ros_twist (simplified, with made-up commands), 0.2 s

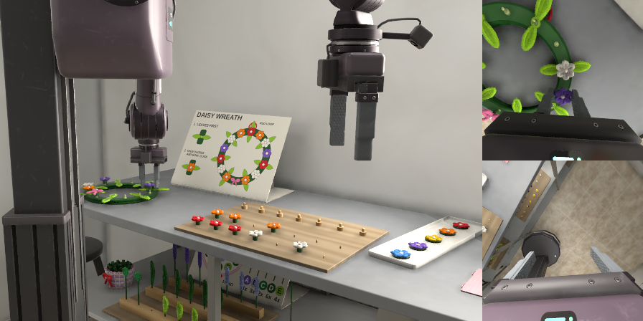R 393 -328 331, 0 0 -100, 0 -100 0, 110. L 29 645 48, 0 0 -100, 98 -19 0, 34. Base. Camera 185 -999 434, 9 98 -18, 100 -9 1

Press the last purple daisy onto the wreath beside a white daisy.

right_twist: {linear: {x: 0.000, y: 0.000, z: 0.000}, angular: {x: 0.00, y: 0.00, z: 0.00}}
right_gripper: {position: 0.110}
left_twist: {linear: {x: 0.000, y: 0.001, z: -0.015}, angular: {x: 0.00, y: 0.00, z: 0.00}}
left_gripper: {position: 0.028}
cmd_vel: {linear: {x: 0.000, y: 0.000}, angular: {z: 0.00}}
